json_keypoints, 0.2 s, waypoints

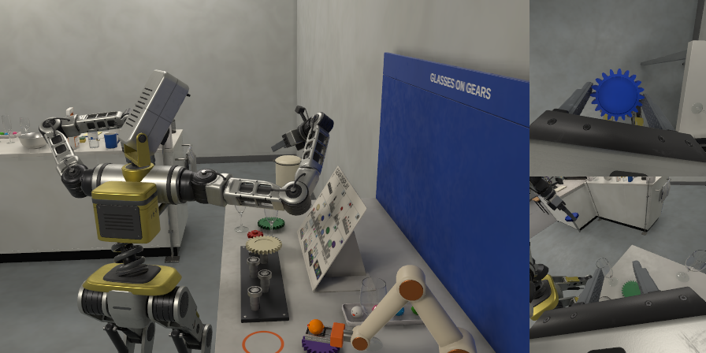R 309 -426 342, 46 73 -50, 85 -53 1, 52. L 365 140 234, 26 0 -97, 0 -100 0, 85. Base. Camera -1331 -663 769, 94 17 -31, 17 -98 -2
{"right": {"points": [253.5, -513.7, 402.4, 278.2, -406.9, 341.6, 339.1, -445.0, 342.1]}, "left": {"points": [334.3, 140.1, 349.7, 365.0, 87.7, 233.6, 365.2, 193.0, 233.9]}, "base": [0.0, 0.0, 0.000]}

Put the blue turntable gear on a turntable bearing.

{"right": {"points": [252.1, -514.3, 402.3, 276.9, -407.5, 341.6, 337.8, -445.6, 342.1]}, "left": {"points": [334.1, 140.0, 350.0, 364.8, 92.6, 233.9, 365.0, 188.0, 234.2]}, "base": [-3.4, 0.0, -0.003]}
